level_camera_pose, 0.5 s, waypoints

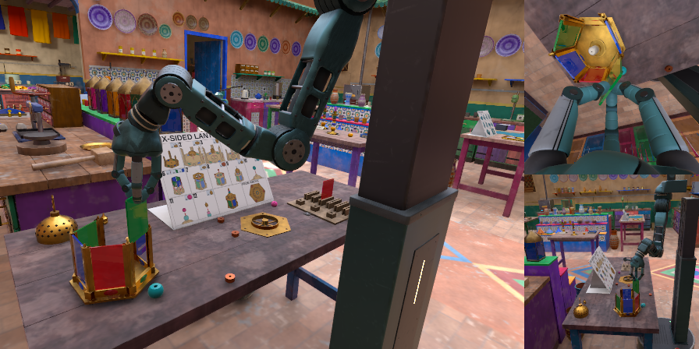R -246 245 612, -7 100 1, 97 7 -21, 1, tips 0 -12 152, 6 4 152, -6 3 151. Base. Camera 466, 2 29 96, 100 -6 0
R438561403493600501597507479001t500500500i500500500m500500500 B500500500

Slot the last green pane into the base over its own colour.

R438575403493600501597507479000t500514493i485491489m515491490
